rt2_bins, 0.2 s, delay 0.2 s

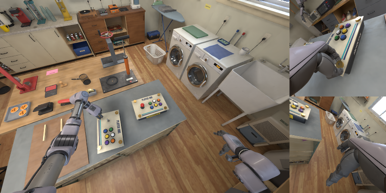R 399 -421 194, 0 0 -100, 100 0 0, 96, tips 15 -12 123, 26 105 124, 5 106 125, -16 106 122, -40 102 103. L 443 457 74, 0 1 -100, 25 97 1, 22, tips 15 -28 124, 22 -66 126, 5 -63 126, -12 -43 56, -28 -40 51. Base. Head 11 57. Camera 229 14 855, 53 11 -84, 20 -98 0

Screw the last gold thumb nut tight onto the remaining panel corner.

0 128 128 128 128 128 128 0 128 128 128 128 128 128 128 128 128 128 128 128 128 128 128 128 128 128 128 127 208 169 128 128 128 128 128 128 128 127 128 128 130 132 128 128 130 128 128 128 128 128
